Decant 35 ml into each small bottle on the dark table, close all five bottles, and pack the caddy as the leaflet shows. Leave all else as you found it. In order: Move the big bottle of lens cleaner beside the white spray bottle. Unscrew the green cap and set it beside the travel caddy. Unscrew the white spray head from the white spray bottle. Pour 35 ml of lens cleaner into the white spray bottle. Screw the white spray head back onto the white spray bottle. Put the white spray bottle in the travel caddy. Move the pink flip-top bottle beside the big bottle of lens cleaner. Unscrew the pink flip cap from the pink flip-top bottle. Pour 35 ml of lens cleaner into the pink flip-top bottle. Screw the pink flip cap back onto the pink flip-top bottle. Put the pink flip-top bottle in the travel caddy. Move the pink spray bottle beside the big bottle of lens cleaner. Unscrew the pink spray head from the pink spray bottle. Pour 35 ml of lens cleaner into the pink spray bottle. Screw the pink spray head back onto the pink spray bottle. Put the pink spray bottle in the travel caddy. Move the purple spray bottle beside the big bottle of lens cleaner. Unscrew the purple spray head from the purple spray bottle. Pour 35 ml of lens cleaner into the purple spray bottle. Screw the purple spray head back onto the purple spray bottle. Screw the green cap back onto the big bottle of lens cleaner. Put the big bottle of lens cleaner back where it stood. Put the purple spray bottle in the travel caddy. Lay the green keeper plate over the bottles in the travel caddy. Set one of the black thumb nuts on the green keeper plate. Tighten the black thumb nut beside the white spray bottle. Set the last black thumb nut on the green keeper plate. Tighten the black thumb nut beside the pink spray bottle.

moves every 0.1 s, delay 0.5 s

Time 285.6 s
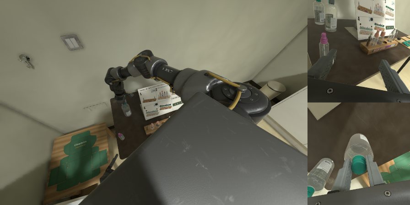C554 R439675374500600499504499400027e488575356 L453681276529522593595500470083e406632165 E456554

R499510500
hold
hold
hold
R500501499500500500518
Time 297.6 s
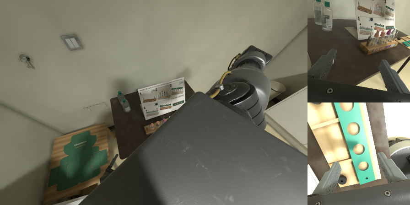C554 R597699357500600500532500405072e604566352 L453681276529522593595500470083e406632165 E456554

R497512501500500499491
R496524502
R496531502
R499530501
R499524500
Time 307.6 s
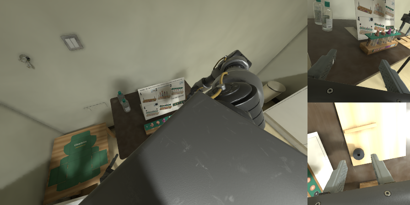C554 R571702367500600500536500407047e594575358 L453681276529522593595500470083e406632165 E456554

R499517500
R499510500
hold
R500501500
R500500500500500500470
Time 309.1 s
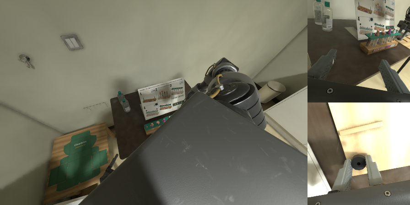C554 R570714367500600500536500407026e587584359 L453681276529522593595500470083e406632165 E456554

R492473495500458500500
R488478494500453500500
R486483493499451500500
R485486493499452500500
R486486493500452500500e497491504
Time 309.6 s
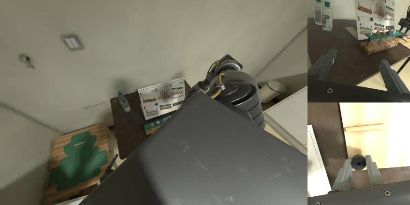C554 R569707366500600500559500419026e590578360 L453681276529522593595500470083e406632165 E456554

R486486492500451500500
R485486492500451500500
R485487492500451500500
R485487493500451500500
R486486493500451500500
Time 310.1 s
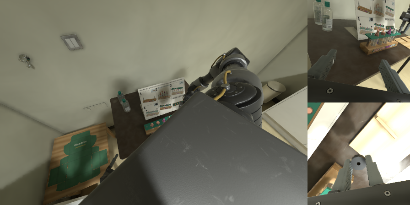C554 R563698363500600500599500483026e592573360 L453681276529522593595500470083e406632165 E456554

R486486493500452500500
R486486492499452500500
R485486492499451500500
R485486492500451500500
R486487492500452500500
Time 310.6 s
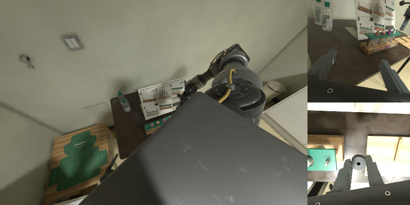C554 R555691359500600500576499565026e590570362 L453681276529522593595500470083e406632165 E456554

R486487493500452500500
R486487493500454500500
R488488494500460500500
R491491495499469500500
R495496497499483500500
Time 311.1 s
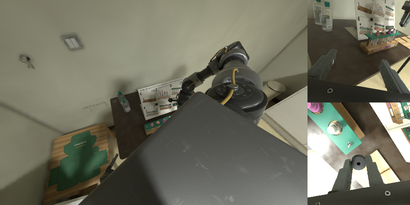C554 R547683355500600501490499599026e589567363 L453681276529522593595500470083e406632165 E456554

hold
hold
hold
R502509500
R502518500
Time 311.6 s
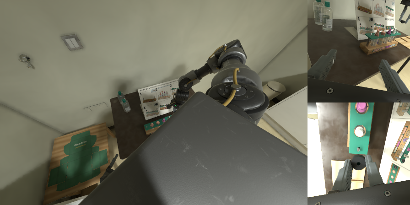C554 R542678352500600500434500575026e587566364 L453681276529522593595500470083e406632165 E456554

R501524500
R500523501e488510504
R501518500
R500512500
R500508499
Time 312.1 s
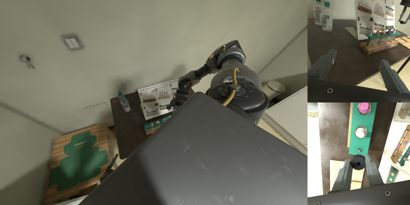C554 R542681352500600500434500575026e586567365 L453681276529522593595500470083e406632165 E456554

R500505500
R500503500
hold
R500500500
hold
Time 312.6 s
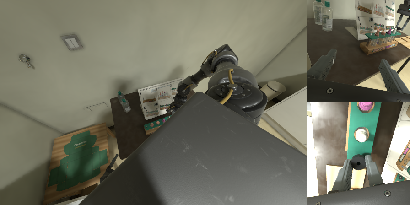C554 R543690352500600500434500575026e582572366 L453681276529522593595500470083e406632165 E456554

R500500500500503500500
R500503500500521500500
R500505500500541500500
R500504499500551499500
R500502500500553500500
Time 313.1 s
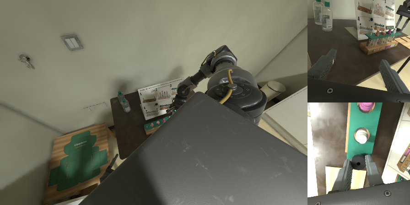C554 R543691352500600500434500575026e581573366 L453681276529522593595500470083e406632165 E456554

R500500500500553500500
R500500500500554500500e501501499
R500500500500554500500
R500500500500554500500
R500500500500554500500
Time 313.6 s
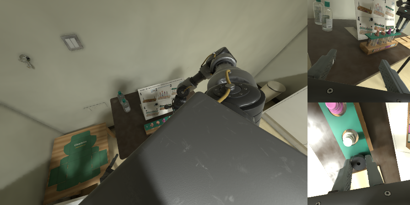C554 R543693352500600500494500600026e582575365 L453681276529522593595500470083e406632165 E456554

R500500500500554499500
R500500500500554499500
R500500500500554500500e499501500
R500500500500554499500
R500500500500553499500
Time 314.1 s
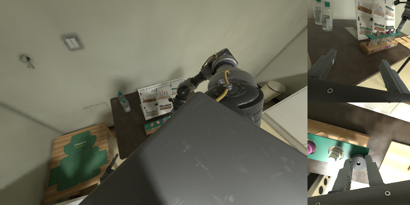C554 R543693352500600500573500569026e583576364 L453681276529522593595500470083e406632165 E456554

R500500499500554499500
R500500499500554499500
R500500499499554499500
R500500500499553499500
R500500500499553499500e501500500
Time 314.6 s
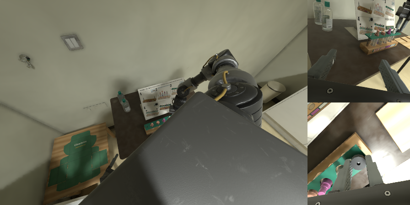C554 R542693352500600500598500479026e584577364 L453681276529522593595500470083e406632165 E456554

R500500500499554499500
R500500500499554499500
R500500499499554500500
R500500499499554500500e502500499
R500500499499554500500
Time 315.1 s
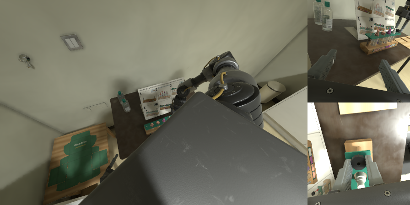C554 R542693352500600500530500405026e585578362 L453681276529522593595500470083e406632165 E456554

R500500500499554500500
R500500500499554501500
R500500500499553501500
R500500499499550500500e502500499
R500500499500532500500
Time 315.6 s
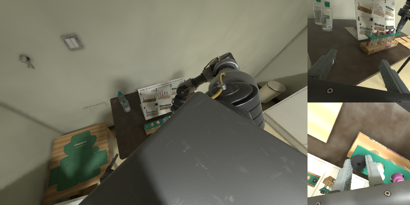C554 R542693352500600500446500416026e586579362 L453681276529522593595500470083e406632165 E456554

R500500500500513501500
hold
hold
R500500499501478500510
R499500499501456501509
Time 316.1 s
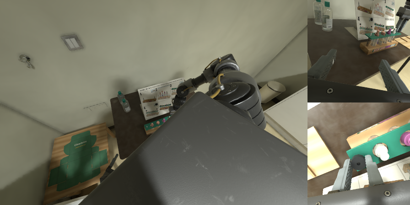C554 R542693353500600499400500491026e587580361 L453681276529522593595500470083e406632165 E456554

R499500499500445501500e498498502
R500500500500445500500
R500499500500444500500
R500500500500444500500
R500500500500444500500e497497503
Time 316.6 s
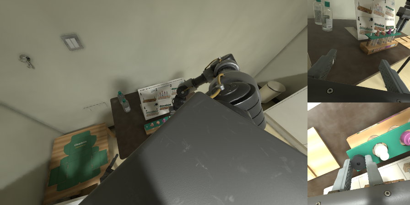C554 R543693352500600500403500476026e587580361 L453681276529522593595500470083e406632165 E456554

R500500500500444500500
R500500500500444501500
R500500500500444501500
R501500500500445500500e496497503
R500500499500445500500
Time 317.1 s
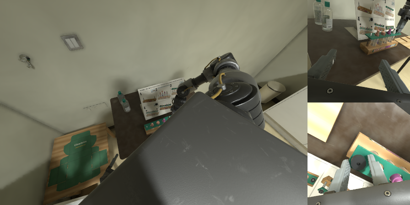C554 R542693352500600500476500403035e586579362 L453681276529522593595500470083e406632165 E456554

R499499500500444500500
R500499500500445500500
R500500500500445500500
R500500499500445500500
R500500500500445500500e496497503
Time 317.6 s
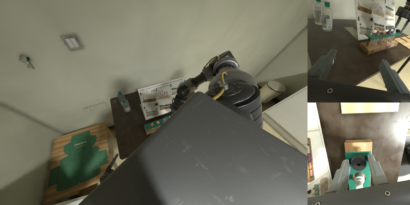C554 R542693352500600499569500427035e585577363 L453681276529522593595500470083e406632165 E456554

R500500500500444501500
R499500500500444501500
R500500500500444500500
R500500500500445500500e495498503
R500500500500444500500
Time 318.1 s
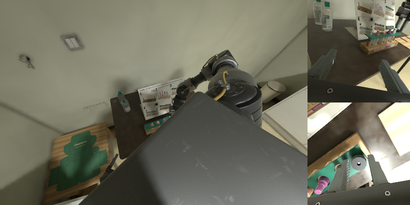C554 R542693352501600500600499508035e584577363 L453681276529522593595500470083e406632165 E456554

R500499500500444500500
R501500500500444500500
R500500500500445500500e496496503
R500500500500444500500
R500500500500444500500
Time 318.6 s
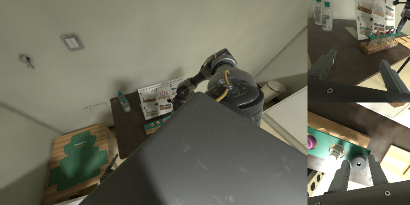C554 R542693352500600500538500592035e582576365 L453681276529522593595500470083e406632165 E456554

R500500500500448500500
R500500500500467500500
hold
R499500500500498500500
hold
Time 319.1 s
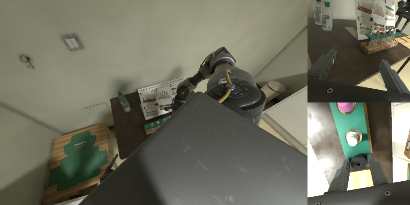C554 R543693352500600501443500582035e580575366 L453681276529522593595500470083e406632165 E456554

R500499500500504500482
R500499500499522500500
R500500499499542500500e501500500
R500500500500553500500
R500500499500556500500
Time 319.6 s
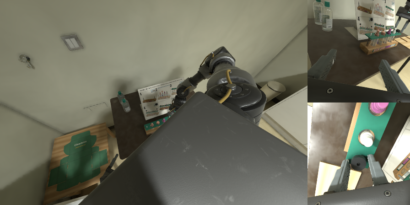C554 R542693352500600501421500562035e580575366 L453681276529522593595500470083e406632165 E456554

R500500499500556500500
R500500499500556500500
R500500499500555500500e501501499
R500500500500555500500
R500500500500555500500
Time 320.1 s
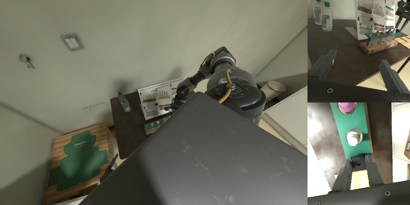C554 R542693352500600500470500595026e580575366 L453681276529522593595500470083e406632165 E456554

R500500500500556500500
R500500500500556499500
R500500500500556499500
R500500500500556499500e500501500
R500500499500555499500
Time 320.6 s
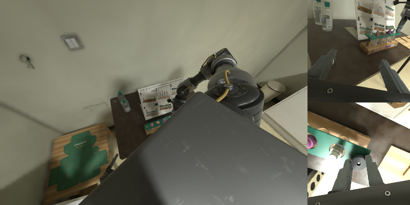C554 R542693352500600500564500577026e582576365 L453681276529522593595500470083e406632165 E456554

R500500499500555499500
R500500499500556499500
R500500500500556499500
R500500500499555499500e499501500
R500500500499555500500
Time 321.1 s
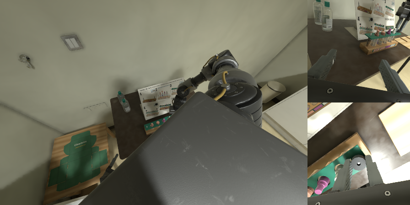C554 R542693352499600500599501488026e584577363 L453681276529522593595500470083e406632165 E456554

R500500500500556500500
R500500500500556500500
R500500500499556500500
R499500500499556500500e500501500
R500500500499555500500
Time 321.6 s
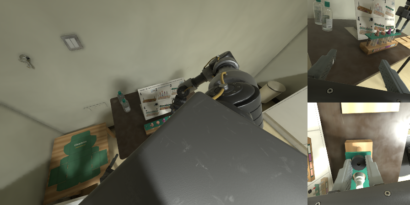C554 R542693352500600500544500410026e585578362 L453681276529522593595500470083e406632165 E456554

R499500500499556500500
R500500500500555500500
R500500500500555501500
R500500500500552501500
R500500500500534500500e500500500
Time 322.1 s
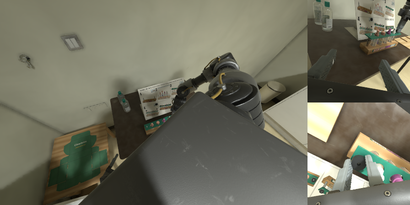C554 R542693352500600500440500420026e586579362 L453681276529522593595500470083e406632165 E456554

R500500500500513500500
hold
hold
R500500500500478500510
R499500500500456501509
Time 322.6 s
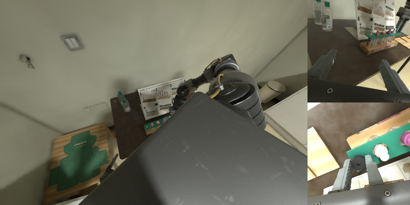C554 R542693352500600500400500495026e587580361 L453681276529522593595500470083e406632165 E456554

R499500500500445501500
R501500500500444500500e496497503
R501500500500444499500
R499500500500444500500
R500500499500444500500
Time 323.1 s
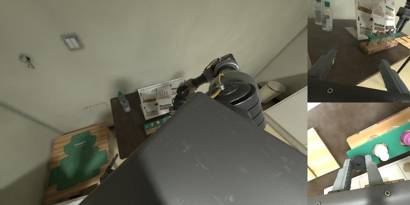C554 R542693352500600500403500477030e587580361 L453681276529522593595500470083e406632165 E456554

R500500500500444500500
R500500500500445500500
R500500500500445500500e496497503
R500500500500444500500
R500500500500444500500
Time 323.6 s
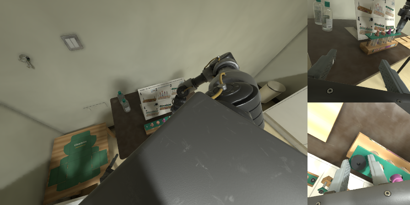C554 R542693352500600500477500403035e586579362 L453681276529522593595500470083e406632165 E456554

R500500499500444500500
R500499499500444500500
R500499500500444500500e496497503
R500500500500444500500
R499500500500444500500
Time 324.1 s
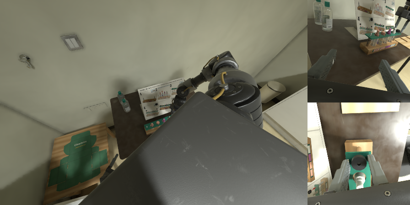C554 R542693352500600500561500421035e585578363 L453681276529522593595500470083e406632165 E456554

R500500500500444500500
R500500500500444500500e496497503
R501500500500445500500
R499500500500445500500
R500500500499445500500
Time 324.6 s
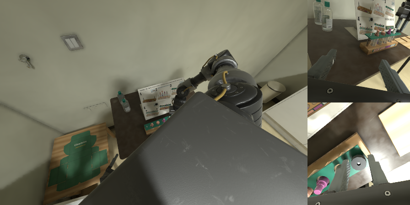C554 R542693352500600500600500509035e583577364 L453681276529522593595500470083e406632165 E456554

R500500500499444500500
R501500500500444500500e496496503
R500500500500444500500
R499499500500445501500
R500500499500444500500
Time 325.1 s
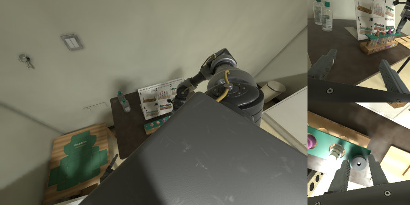C554 R542693352500600500538500593035e582576365 L453681276529522593595500470083e406632165 E456554

R500500500500448500500
R500500500500466500500
hold
hold
hold
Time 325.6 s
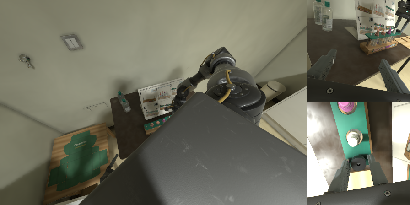C554 R542693352500600500442500582035e580575366 L453681276529522593595500470083e406632165 E456554

R500499500500522500482e498499501
R500499500500544500500
R499500500500555500500
R500500499500556500500
R500500499500556500500
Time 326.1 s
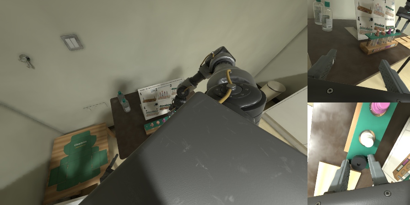C554 R542693352500600500421500561035e580574366 L453681276529522593595500470083e406632165 E456554

R500500499499556500500
R500500500500556500500e502501499
R500500499500556500500
R500500500500556500500
R500500500500556500500
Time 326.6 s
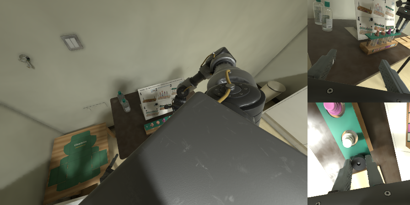C554 R542693352500600501498499600026e581575365 L453681276529522593595500470083e406632165 E456554

R500500500500556500500
R500500500500556500500e501501499
R500500500500556500500
R500500500500556500500
R500500500500556500500
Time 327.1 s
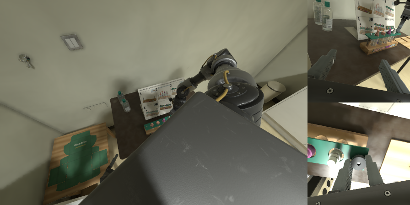C554 R542693352500600500583500556026e583576364 L453681276529522593595500470083e406632165 E456554

R500500500500556500500
R500500500500556500500
R500500500500554500500e501501499
R500500500500542500500
R500500500500528500500
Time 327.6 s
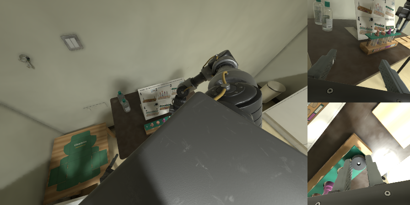C554 R542693352500600500595500469026e584577363 L453681276529522593595500470083e406632165 E456554

R500500500500520500500
R500500500500518500500
R500500500500518500500
R500500500500521500500
R500500500500533499500
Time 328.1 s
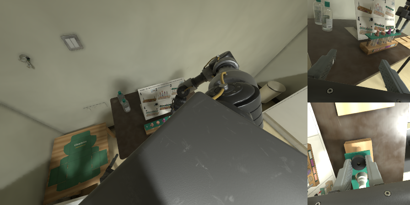C554 R542693352500600500535500406026e585578362 L453681276529522593595500470083e406632165 E456554

R500500500500547499500
R500500500500554500500e499501500
R500500500500553500500
R500500500500540500500
R500500500500528500500
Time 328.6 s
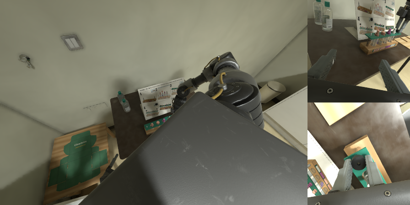C554 R542693352500600500502500400026e586579362 L453681276529522593595500470083e406632165 E456554

R500500500500520500500
R500500500500518500500
R500500500500518500500
R500500500500521500500
R500500500500534500500
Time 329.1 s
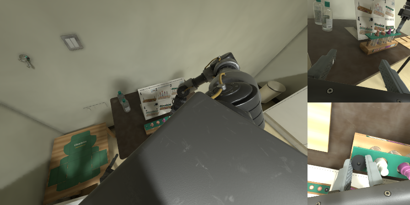C554 R542693352500600500428500431026e587579361 L453681276529522593595500470083e406632165 E456554

R500500500500543500500
R500500500500532500500
hold
hold
hold
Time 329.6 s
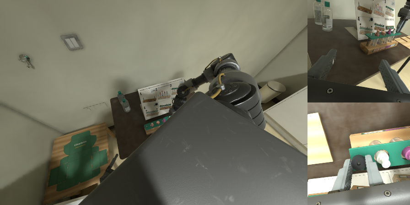C554 R542693352500600500405500469026e587580361 L453681276529522593595500470083e406632165 E456554

R500500500500478499510e496498503
R500501500500456499509
R499500500500445500500
R500500499500444500500
R500500500500444500500
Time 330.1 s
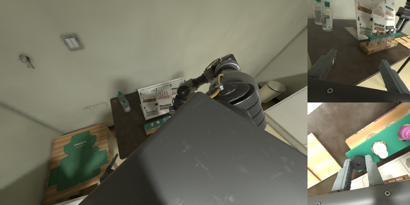C554 R542693352500600500400500497026e588580360 L453681276529522593595500470083e406632165 E456554

R500500500500444500500e496497503
R500500500500444500500
R499500500500444500500
R500500499500445500500
R500499500500445500500
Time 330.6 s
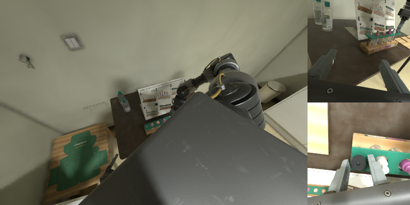C554 R542693352500600500440500420035e587580361 L453681276529522593595500470083e406632165 E456554

R500499500500444500500e496497503
R500500500500444500500
R500500500500444500500
R500500500500445500500
R500500500500445500500
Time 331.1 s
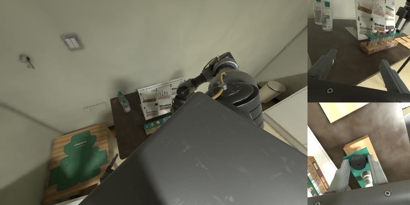C554 R542693352500600500534500406035e585579362 L453681276529522593595500470083e406632165 E456554

R500500499500444500500e496497503
R500500499500444500500
R500500500500444500500
R500500500500444500500
R500500500500444501500
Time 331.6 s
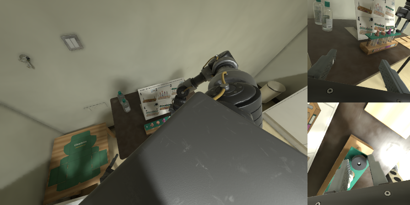C554 R542693352500600500595500468035e584578363 L453681276529522593595500470083e406632165 E456554

R500500500500444501500e496496503
R501500500500445500500
R499499500500444500500
R500500500500444500500
R500500500500445500500
